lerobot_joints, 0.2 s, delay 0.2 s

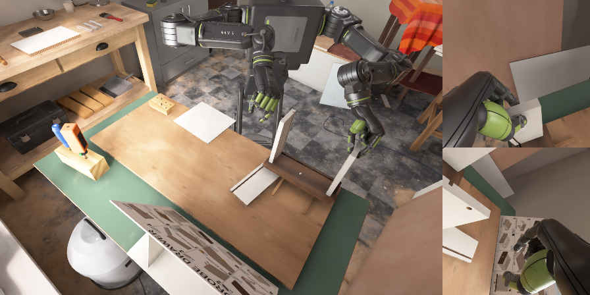R joints 102 38 -89 113 54 -81 37, 535 -130 1108, 31 -39 -87, 85 52 7, 22, tips 15 21 124, 15 73 126, 6 44 75, -10 40 66, -21 39 59. L joints 80 28 -69 88 36 -96 113, 640 157 1065, 36 -24 -90, -56 -83 0, 1, tips 15 -35 124, 16 -58 126, 7 -45 63, -10 -43 56, -22 -42 51. Torso joints 445. Base. Camera 1116 -229 1594, -67 -1 -74, -3 100 1
{"right_j1.pos": 101.6, "right_j2.pos": 37.9, "right_j3.pos": -89.1, "right_j4.pos": 113.0, "right_j5.pos": 53.7, "right_j6.pos": -81.3, "right_j7.pos": 37.0, "right_grip.pos": 23, "right_thumb_x.pos": 15.1, "right_thumb_y.pos": 21.0, "right_thumb_z.pos": 124.1, "right_index_x.pos": 15.0, "right_index_y.pos": 72.8, "right_index_z.pos": 125.5, "right_middle_x.pos": 6.3, "right_middle_y.pos": 43.8, "right_middle_z.pos": 74.7, "right_ring_x.pos": -10.2, "right_ring_y.pos": 40.2, "right_ring_z.pos": 66.1, "right_little_x.pos": -21.5, "right_little_y.pos": 39.2, "right_little_z.pos": 59.4, "left_j1.pos": 80.1, "left_j2.pos": 28.0, "left_j3.pos": -69.2, "left_j4.pos": 87.9, "left_j5.pos": 36.4, "left_j6.pos": -96.3, "left_j7.pos": 112.7, "left_grip.pos": 1, "left_thumb_x.pos": 15.4, "left_thumb_y.pos": -35.1, "left_thumb_z.pos": 123.6, "left_index_x.pos": 15.9, "left_index_y.pos": -57.6, "left_index_z.pos": 125.6, "left_middle_x.pos": 6.7, "left_middle_y.pos": -45.3, "left_middle_z.pos": 62.8, "left_ring_x.pos": -10.2, "left_ring_y.pos": -43.0, "left_ring_z.pos": 56.1, "left_little_x.pos": -22.0, "left_little_y.pos": -41.9, "left_little_z.pos": 50.7, "t1.pos": 445.3, "forward.pos": 0.0, "left.pos": 0.0, "turn_left.pos": 0.0}

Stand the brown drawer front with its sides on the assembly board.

{"right_j1.pos": 104.1, "right_j2.pos": 28.5, "right_j3.pos": -85.5, "right_j4.pos": 107.6, "right_j5.pos": 63.1, "right_j6.pos": -77.5, "right_j7.pos": 26.7, "right_grip.pos": 23, "right_thumb_x.pos": 15.2, "right_thumb_y.pos": 21.1, "right_thumb_z.pos": 124.1, "right_index_x.pos": 15.5, "right_index_y.pos": 72.7, "right_index_z.pos": 125.0, "right_middle_x.pos": 6.3, "right_middle_y.pos": 43.8, "right_middle_z.pos": 74.8, "right_ring_x.pos": -10.3, "right_ring_y.pos": 40.0, "right_ring_z.pos": 66.7, "right_little_x.pos": -20.6, "right_little_y.pos": 38.7, "right_little_z.pos": 59.5, "left_j1.pos": 80.1, "left_j2.pos": 28.1, "left_j3.pos": -69.1, "left_j4.pos": 87.8, "left_j5.pos": 36.5, "left_j6.pos": -96.3, "left_j7.pos": 112.6, "left_grip.pos": 0, "left_thumb_x.pos": 21.8, "left_thumb_y.pos": -73.2, "left_thumb_z.pos": 102.6, "left_index_x.pos": 25.9, "left_index_y.pos": -14.8, "left_index_z.pos": 96.7, "left_middle_x.pos": 6.6, "left_middle_y.pos": -44.5, "left_middle_z.pos": 63.5, "left_ring_x.pos": -10.6, "left_ring_y.pos": -42.4, "left_ring_z.pos": 56.0, "left_little_x.pos": -21.5, "left_little_y.pos": -41.4, "left_little_z.pos": 51.0, "t1.pos": 445.1, "forward.pos": 0.0, "left.pos": 0.1, "turn_left.pos": 0.0}
